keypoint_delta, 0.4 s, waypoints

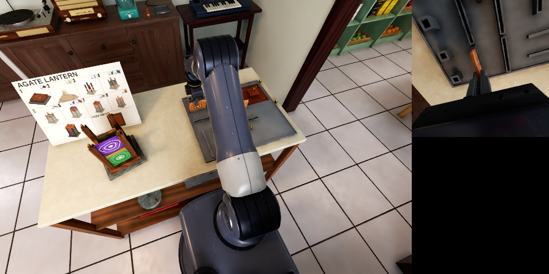R -51 682 654, -1 100 0, 32 0 -95, 4. Base. Camera 757, 0 84 55, 100 0 0

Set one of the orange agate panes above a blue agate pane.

R498468499501500495499500503 B500500500
